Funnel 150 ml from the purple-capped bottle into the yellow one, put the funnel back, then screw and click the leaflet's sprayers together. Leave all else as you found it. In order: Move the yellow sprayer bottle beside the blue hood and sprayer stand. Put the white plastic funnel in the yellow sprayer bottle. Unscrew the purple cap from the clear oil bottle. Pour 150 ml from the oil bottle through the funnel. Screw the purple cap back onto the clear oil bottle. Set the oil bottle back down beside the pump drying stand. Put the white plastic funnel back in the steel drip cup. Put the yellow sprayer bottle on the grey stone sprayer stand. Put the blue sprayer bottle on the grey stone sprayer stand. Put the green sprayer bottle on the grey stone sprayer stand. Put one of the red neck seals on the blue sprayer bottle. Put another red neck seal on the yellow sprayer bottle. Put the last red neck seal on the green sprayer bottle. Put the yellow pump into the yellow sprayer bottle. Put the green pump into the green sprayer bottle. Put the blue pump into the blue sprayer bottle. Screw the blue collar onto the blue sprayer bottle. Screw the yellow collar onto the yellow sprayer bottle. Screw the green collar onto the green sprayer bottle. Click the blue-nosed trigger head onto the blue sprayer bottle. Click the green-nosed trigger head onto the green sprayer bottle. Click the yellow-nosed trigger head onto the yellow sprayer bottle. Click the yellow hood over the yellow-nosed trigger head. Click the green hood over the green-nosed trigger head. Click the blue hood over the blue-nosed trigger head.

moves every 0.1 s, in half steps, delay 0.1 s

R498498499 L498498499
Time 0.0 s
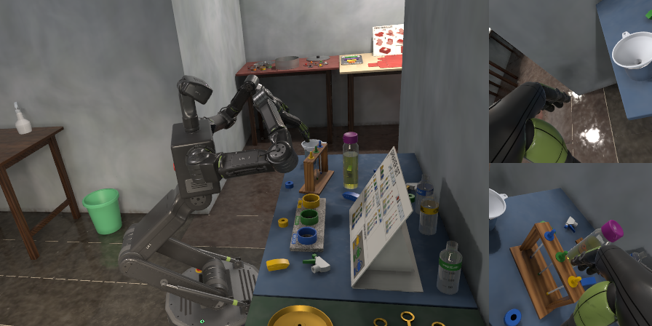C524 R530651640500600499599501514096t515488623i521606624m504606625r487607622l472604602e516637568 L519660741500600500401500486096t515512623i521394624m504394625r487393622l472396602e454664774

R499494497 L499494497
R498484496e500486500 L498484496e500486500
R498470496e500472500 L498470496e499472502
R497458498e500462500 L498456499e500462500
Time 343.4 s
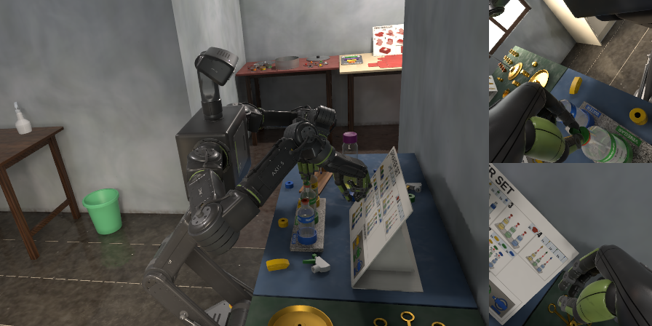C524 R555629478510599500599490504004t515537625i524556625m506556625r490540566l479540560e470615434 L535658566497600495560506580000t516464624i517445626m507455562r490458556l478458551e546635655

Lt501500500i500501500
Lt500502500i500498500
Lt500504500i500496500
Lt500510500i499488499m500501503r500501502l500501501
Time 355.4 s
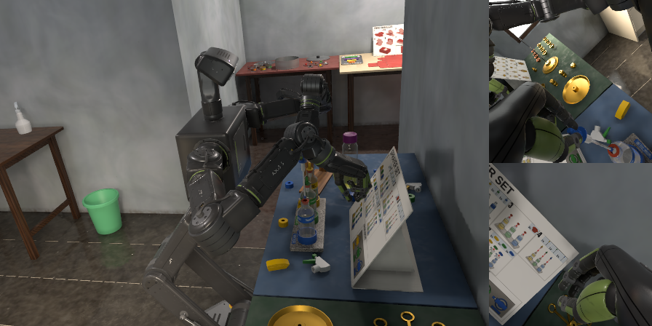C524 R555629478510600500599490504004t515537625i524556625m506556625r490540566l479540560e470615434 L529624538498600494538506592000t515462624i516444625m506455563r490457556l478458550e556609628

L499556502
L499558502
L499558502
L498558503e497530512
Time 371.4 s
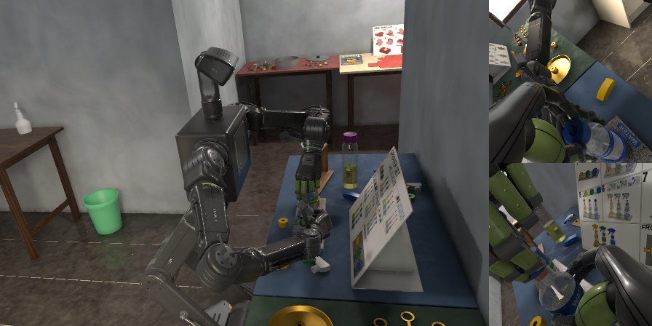C524 R531679537463533587592500540047t515514624i523576625m506576625r490543556l478542551e468646440 L530659537499600501538500592028t515475624i524432626m506433625r490457556l478458551e555628630

L499508502
Rt502524495i498488497 L499496502
hold
Rt502524496m499488497 L499498502
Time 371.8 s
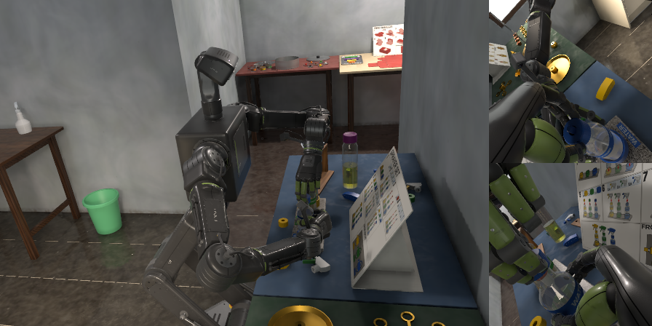C524 R530679537463533587592500539047t515514624i524576625m507576625r490543556l478542551e468646441 L530659537499600501538500592028t515475624i524432626m507433626r490457556l478458551e555628630

Ri499488498
hold
hold
Rt502527495i499487498 L498500503498504499500
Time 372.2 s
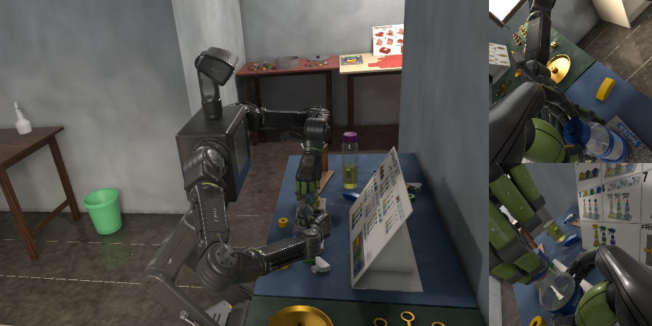C524 R531679537463533587592500540047t515514624i524576625m506576625r490543556l478542551e468646441 L530659537499600501538500592028t515475624i524432626m507433626r490457556l478458551e555628630

L498500503499516497500
L499500502501532498500
Rt502525495 L499500502500548500500
L499500502500556500500
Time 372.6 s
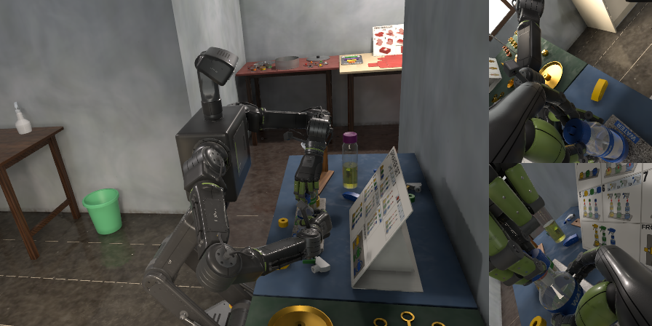C524 R530679537463533587592500539047t515514624i524576626m506576625r490543556l478542551e468646441 L530659537500600501553499585028t516475624i524432626m507433626r490457556l478458551e555629628

L499500502500548500500
Rt501524495 L497498501500534500500
L498498503500518500500
hold
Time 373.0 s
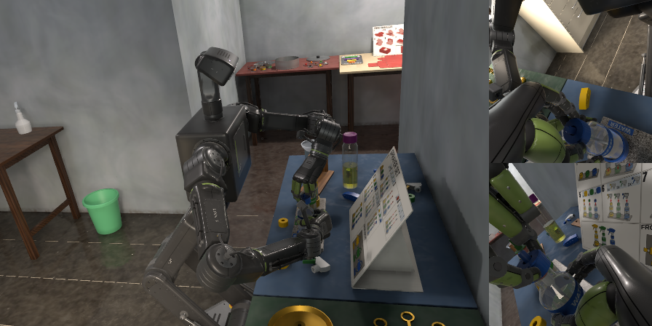C524 R531679537463533587592500540047t515514624i524576626m506576625r490543556l478542551e468646440 L530659537500600501577500564028t516475624i524432626m507433626r490457556l478458551e555630622

hold
L499498502
Rt501523496i499488498 Lt502483496i498510498m500507498
Lt500496499i499502499m500502499
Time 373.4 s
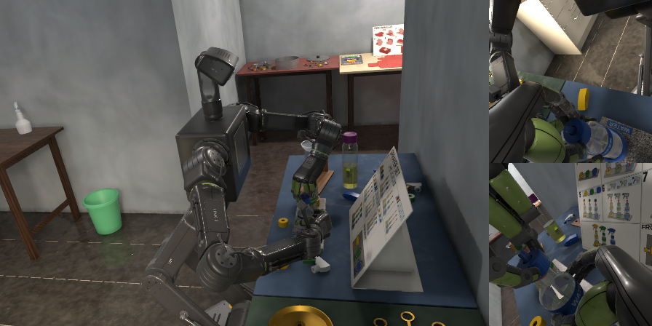C524 R531679537463533587592500540047t515514624i524576626m506576625r490543556l478542551e468646440 L530660537500600501577500563028t516475624i524432626m507433626r490457556l478458551e555630621

Lt500502500i500499500m500499500
Lt500503500i500497500m500496500
Lt500506500i500494500m500493500r500500501l500500501
Lt500511500i500488500m500488500r500502503l500502504
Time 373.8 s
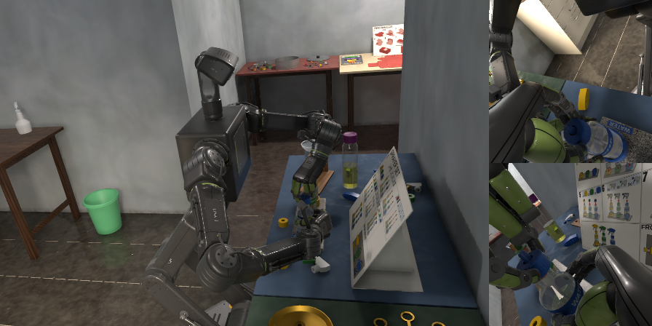C524 R531679537463533587592500540047t515514624i524576626m506576625r490543556l478542551e468646440 L530660537500600501577500563034t516478624i524429626m507430626r490457556l478458551e555630621

Lt500508500i500491500m500492500l500501503
Lt500504500i500496500r500502506l501502505
Lm500500499l500500503
Lt500499500l500500503
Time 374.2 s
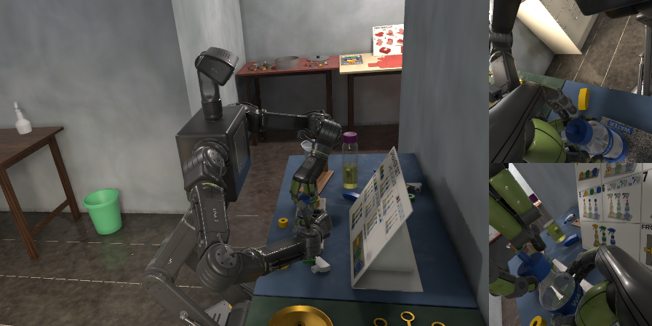C524 R530679537463533587592500540047t515514624i524576626m506576625r490543556l478542551e468646441 L530660537500600501577500563052t515487624i524420626m507421626r490459561l478460555e555630621

L498498503500494500500r500500502l500500502
L498498503500474500500r500500502
L498500503500450500500r500500502
L498498506498426499500r500500502l500500501
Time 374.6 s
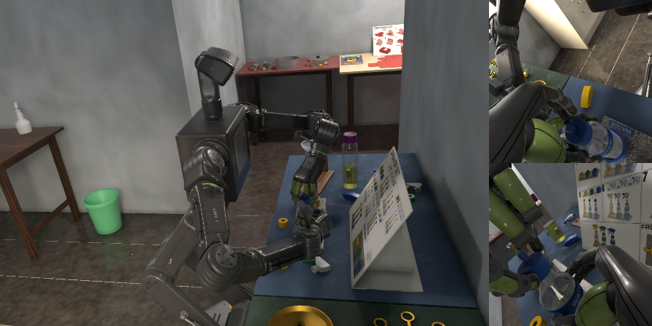C524 R530679537463533587592500540047t515514624i524576626m506576625r490543556l478542551e468646441 L530660537500600501568499573050t515486624i524420626m507421625r490460565l478460558e555630623

L498498506498410499500
L497498505499404502500e498490528
L496498502499404502500l501501501
L497498501500404500500e504498481
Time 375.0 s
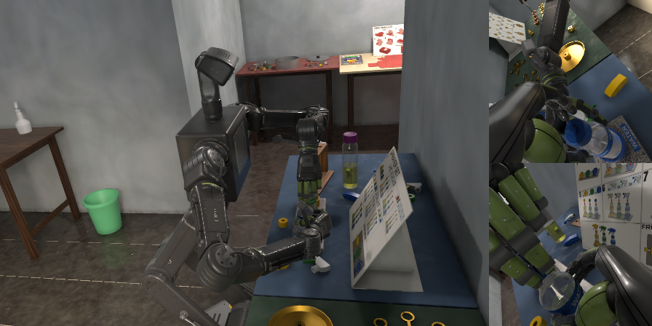C524 R530679537463533587592500540047t515514624i524576626m506576625r490543556l478542551e468646440 L530660538499600501509499600050t515486624i524420626m507421625r490460566l478460559e555628632

L497496501498402499500
L497498501500398500500
L497498501500396500500
L497498501500406500500e498478404
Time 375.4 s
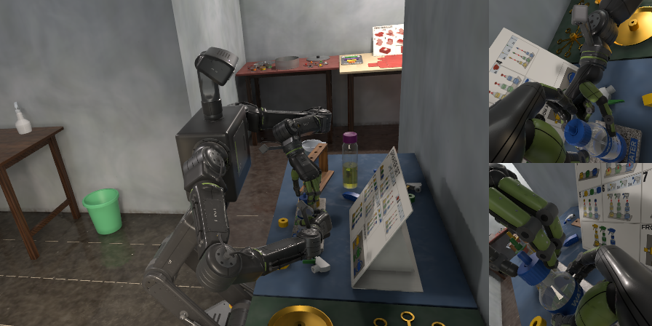C524 R531679537463533587592500540047t515514624i524576626m506576625r490543556l478542551e468646440 L530660538499600500439499579050t515486624i524420626m507421625r490460566l479461560e556627623

L499498502501428498500e499456427
L501498503501456498500e499456456
L498498503501480498500
hold
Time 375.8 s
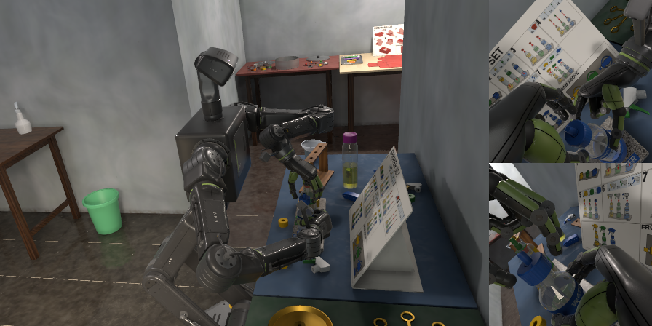C524 R530679537463533587592500540047t515514624i524576626m506576625r490543556l478542551e468646440 L530660538500600500410500544050t515486624i524420626m507421625r490460566l479461560e556621608

hold
Lt500499500i500502500m500501500
L497498501t500488500i500513500m500512500e499494497
L496500499e499484494
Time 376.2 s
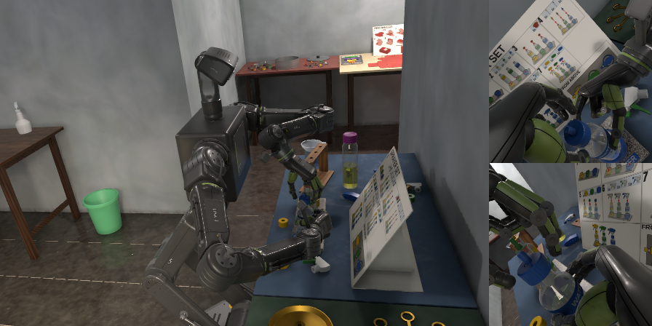C524 R530679537463533587592500540047t515514624i524576626m506576625r490543556l478542551e468646441 L530660538500600500410500543049t516485624i524421626m507422625r490460566l479461560e556620607

Lt500489500m500511500e501486498
L496498502t499500500i500505499m499500500
Lt501489497i499507498m499505498r500500499l500500499
Rt502524495i498488497m500489497 Lt502475492i498513496m499511495r500500497l500500497
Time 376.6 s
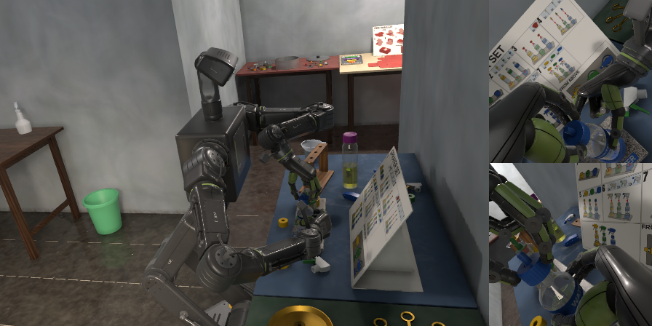C524 R530679537463533587592500540047t515514624i524576626m506576625r490543556l478542551e468646440 L529660538500600500410500543031t515477625i524432626m506431626r490460566l479461560e556618607

Lt503470490i498514496m500514495l501500497
Lt502477493i498512497m500511496r500500497
Rt503527495i499486498m499488497 Lt503478493r500500497l501499497
Rt503528494i499486497m499487497 L498498503500504500500m500512496
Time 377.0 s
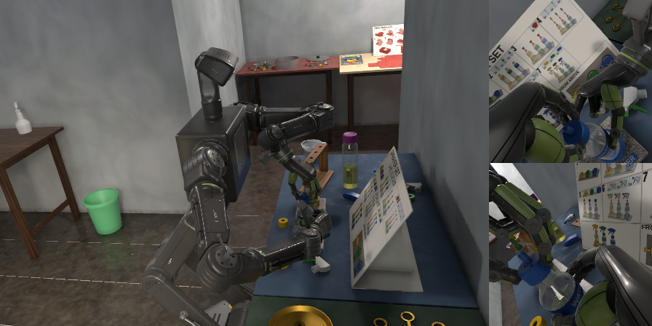C524 R530679537463533587592500540047t515514624i524576625m507576625r490543556l478542551e468646440 L529660538500600500410500544028t515475624i524433626m506431625r490460563l479461556e556618607

L499498502500522500500i498512496r500500497l500500498e506482526
L499498502500546500500r500500497l500500498
L498498503502572501500e507514575
Rt502526495m500488497 L499500504501590503500t501478493m500511496r499499497l500499498
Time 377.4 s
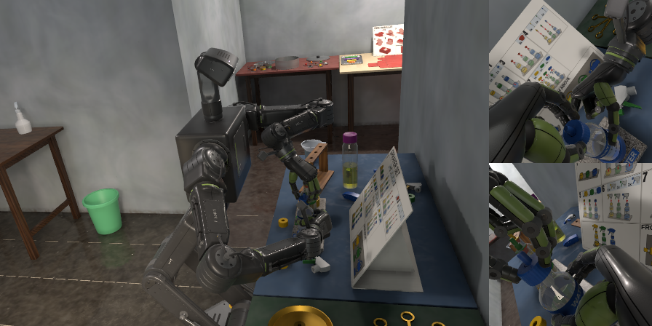C524 R530679537463533587592500540047t515514624i524575625m506576625r490543556l478542551e468646440 L529660537500600501423499564028t516475624i524433625m506432625r491460559l479460553e557615612

L499500504499596502500t501476492i498513496
Rt502525495i498488498m500489497 L499500504497598501500t501472490i498515495m500514495
L499500502497594501500t502468488i497517495m499515494r500499499l500499499e496482555
Re500504500 L500500500500586500500e498464528
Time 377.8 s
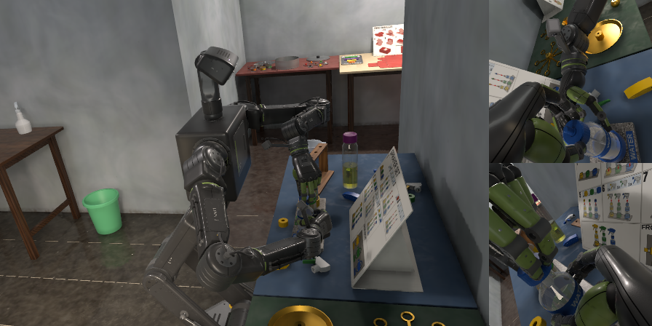C524 R531679537463533587592500539047t515514624i524575625m506576625r490543556l478542551e468646441 L529660538500600501484499599027t516475624i525433625m506432625r490459557l479459552e556619630

L502500501500582500500r500498499l500499499
L502502501499584502500
L501502503499586502500t501470488
L499502502502590501500t501471489
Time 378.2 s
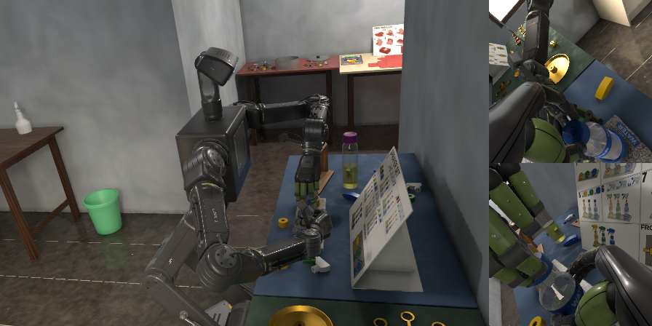C524 R531679537463533587592500539047t515514624i523576625m506576625r490543556l478542551e468646441 L530660538500600500545500589027t516474624i524433625m505432625r490457556l478458551e556617632

L497504501503600499500
L497504501502608501500t500472490i498516495m501514495
L496504502502610501500e494508406
L498504503502608501500
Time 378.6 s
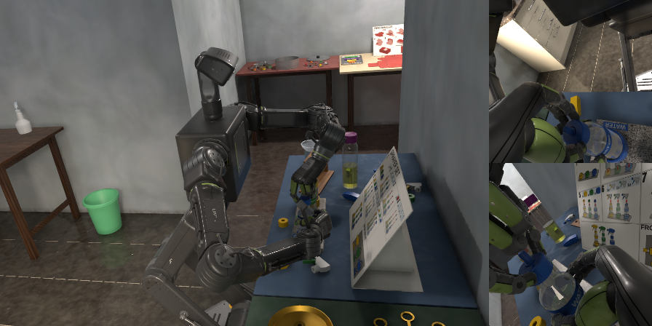C524 R531679537463533587592500539047t515514624i523576625m506576625r490543556l478542551e468646440 L530660537500600500594500535027t516475624i524433625m506432625r490457556l478458551e557623618

L498504503501608498500e485480402
L496502502501596498500t500473491i498515496m500513495e484454414
L496502502503574499500t499473491e485446437
L499502502503544499500e487458462
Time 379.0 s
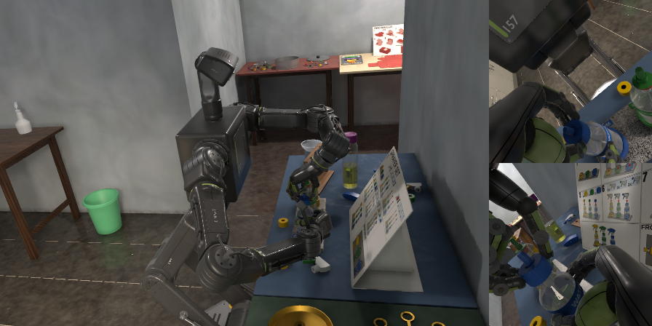C524 R530679537463533587592500540047t515514624i523575625m506576625r490543556l478542551e468646440 L530660537499600500593501464027t516475624i525433625m507432625r490457556l478458551e554618599

L501502503501520498500t499474491i497514495
Li497513496m499512496
L498502503t500475492
L499498502500500500500t501474491i498514496m499512495
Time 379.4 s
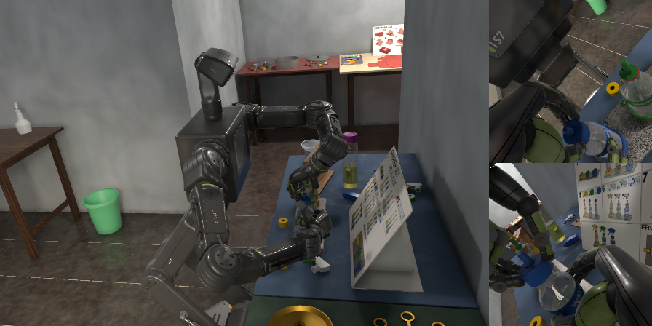C524 R530679537463533587592500540047t515514624i523575625m506576625r490543556l478542551e468646440 L530660537499600500587501451027t515475624i524433625m506432625r490457556l478458551e553612595

hold
hold
hold
hold
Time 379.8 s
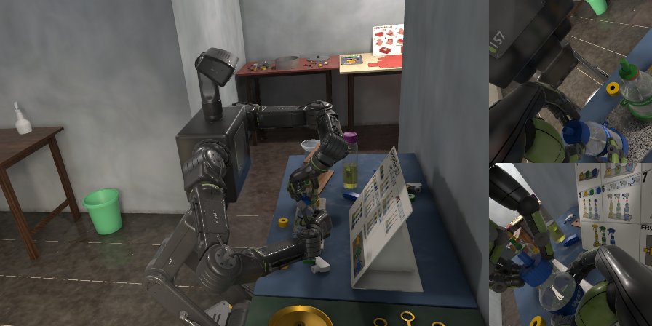C524 R531679537463533587592500540047t515514624i523575625m506576625r490543556l478542551e468646440 L530660537499600500587501451027t515475624i525434625m506432625r490457556l478458551e553612595

hold
hold
hold
hold
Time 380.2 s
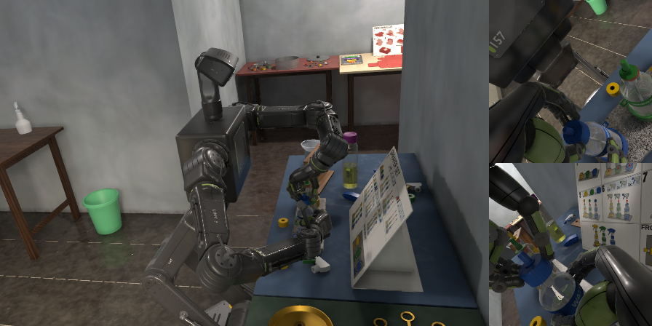C524 R531679537463533587592500540047t515514624i523575625m506576625r490543556l478542551e468646440 L530660537499600500587501451027t515475624i525434625m506432625r490457556l478458551e553612595

Lt500483495i498509497m500508497
Lt500496499i499502499m500502499
Lt500501500i500498500m500499500
Lt500503500i500497500m500497500
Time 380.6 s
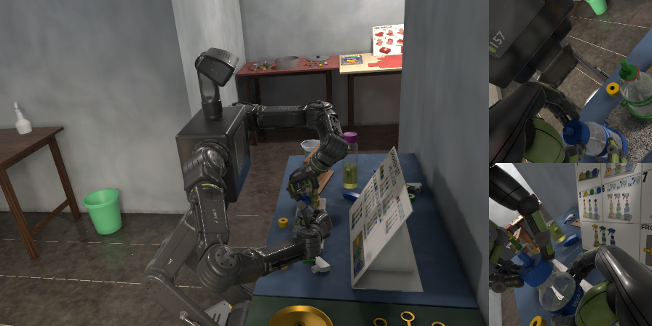C524 R531679537463533587592500540047t515514624i523575625m506576625r490543556l478542551e468646440 L530660537499600500587501451029t515476624i524433625m506431625r490457556l478458551e553612595

Lt500506500i500493500m500494500r500500501l500500501
Lt500511500i500488500m500488500r500501502l500501504
Lt500508500i499490500m500492500r500502506l501503504
Li499495500r500501504l500501504
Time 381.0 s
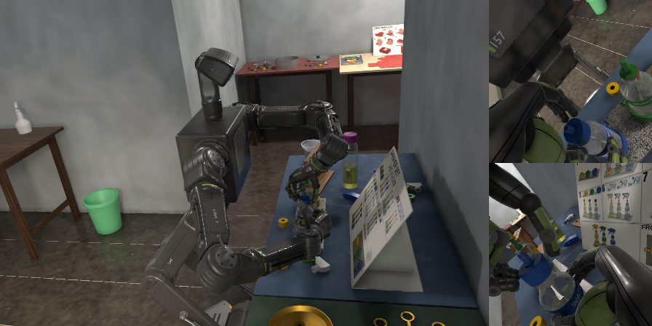C524 R531679537463533587592500540047t515514624i523575625m506576625r490543556l478542551e468646440 L530660537499600500587501451047t515484624i525423625m506422625r490458558l478459553e553612595

hold
Li500501500r500500502l500500502
L498498503500494500500t500499500
L498502503501472498500m501500500r500500502l501500502
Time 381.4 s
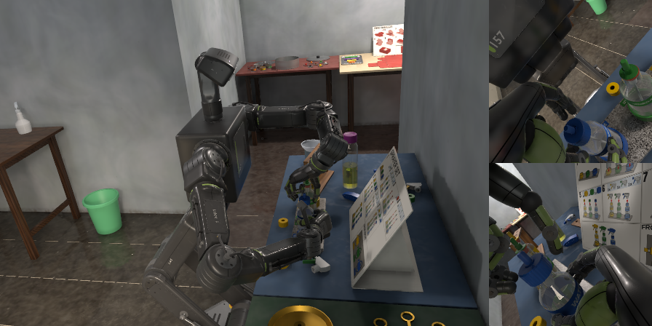C524 R530679537463533587592500540047t515514624i523575625m506576625r490543556l478542551e468646440 L530660537499600500587501451051t515486624i524420625m506420625r490459562l478460556e553612595

L498506503501448498500r500500502
L498506503499422497500r500500502l500500502e517502567
L498502503498402499500r500500502
L498498503498394499500e514486597
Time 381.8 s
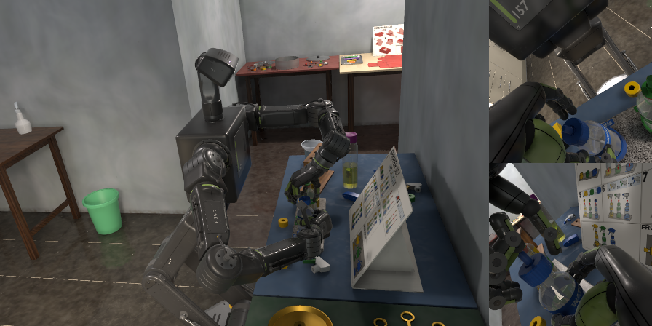C524 R531679537463533587592500540047t515514624i523576625m506576625r490543556l478542551e468646440 L530662537501600501600499495050t515486624i524421625m507420625r490459564l478460559e555613603

L498498503498392499500r500501501l501501501
L499498502498392499500r500501501e500466588
L499496502497398501500
L498496503496412499500e487430554
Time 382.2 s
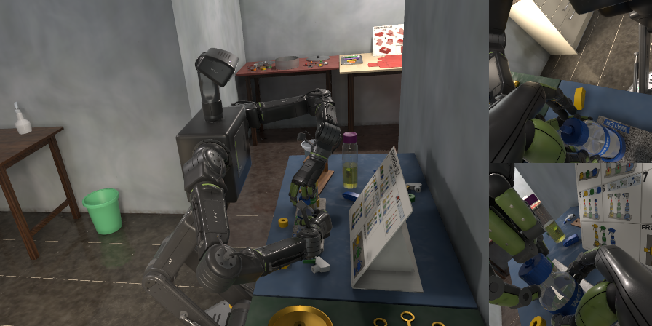C524 R531679537463533587592500539047t515514624i523575625m506576625r490543556l478542551e468646440 L529662538501600502573498568050t515485624i524421625m507420625r490460566l479461560e557609623

L498498503497422498500
L499496502498430499500e476410510
L496496502499438502500
L495498504499442502500e478438490
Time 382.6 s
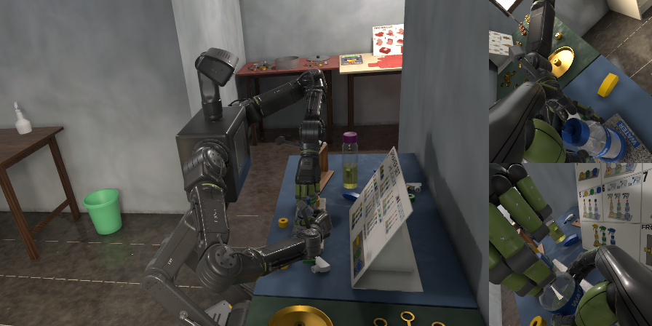C524 R530679537463533587592500540047t515514624i523576625m506576625r490543556l478542551e468646440 L530662538501600501525498597050t515485624i524421625m507420625r490460566l479461560e553592630

L495500504500444500500e495480494
L498500503500438500500e513532495
L499498502498424499500e525566485
L500496500497412498500e519554458
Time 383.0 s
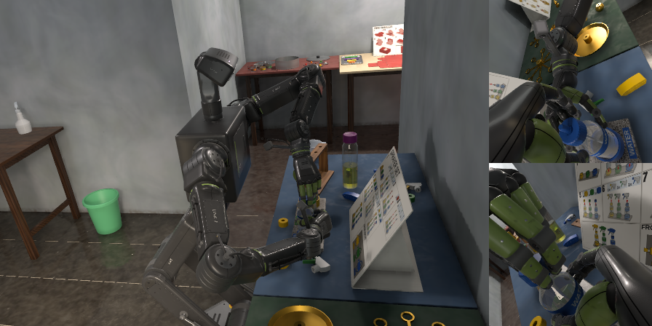C524 R530679537463533587592500540047t515514624i523576625m506576625r490543556l478542551e468646440 L529662538500600502479498598050t515485624i524421625m507420625r490460566l479461560e551587628

L498496499498402499500
L497496498498398499500
L496498499499416497500e488488407
L499500502501438498500
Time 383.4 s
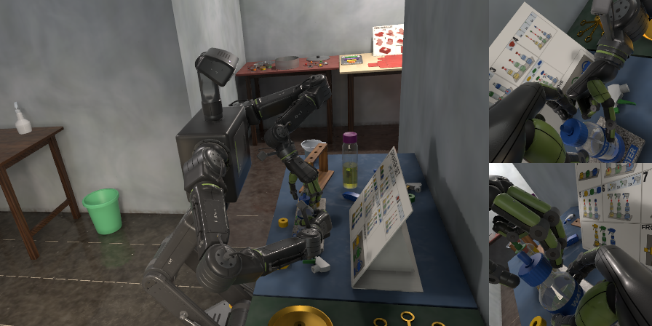C524 R530679537463533587592500540047t515514624i523576625m506576625r490543556l478542551e468646440 L529662537500600500421500561050t515485624i524421625m507420625r490460566l479461560e554594615

Rt501526495i500487497 L499500504501466498500
hold
hold
hold
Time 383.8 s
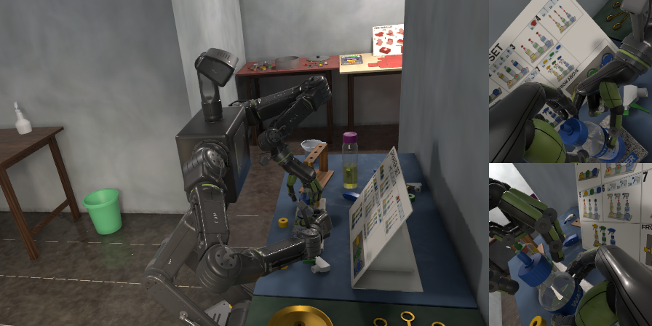C524 R530679537463533587592500540047t515514624i524575625m507576625r490543556l478542551e468646440 L529662538501600501410501543050t515485624i524421625m507420625r490460566l479461560e552593606

Lt500494500i500506500m500505500
Rt501525496i498488498 Lt500488500i500512500m500511500
Li500512500m500511500
Lt500497500i500501500m500504500
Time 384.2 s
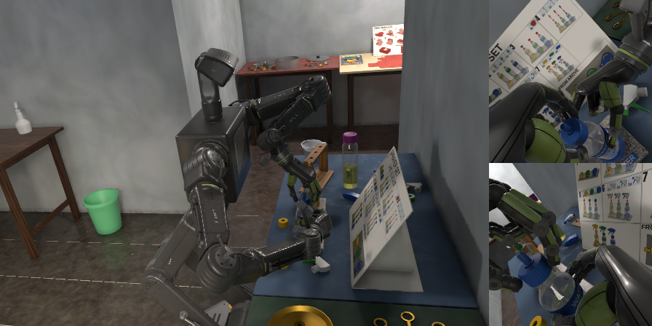C524 R530679537463533587592500540047t515514624i524575625m507576625r490543556l478542551e468646440 L529662538501600501410501543035t515478624i524429625m507428625r490460566l479461560e552593605

Rt502526495 Lt500494499i499503499m499502499r500500499l500499499
Lt502482495i499508497m499507497r500500497l500500497
Lt502477493i499511497m499510496l501500497
Li499511497r500500497l501500497
